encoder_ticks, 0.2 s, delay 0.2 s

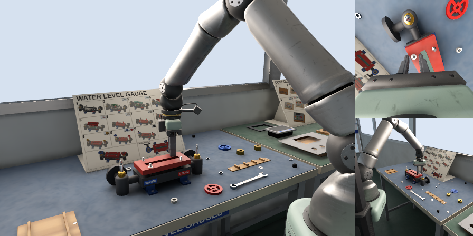R joints 36 35 -7 100 5 46 -61, 442 -348 939, 0 0 -100, -28 96 0, 25. Torso joints 545. Camera 321 472 1262, 12 -96 -24, -99 -12 0
2456,2444,1972,3181,2106,2569,1351,25,545

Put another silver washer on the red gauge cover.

2456,2419,1967,3177,2105,2598,1360,25,545
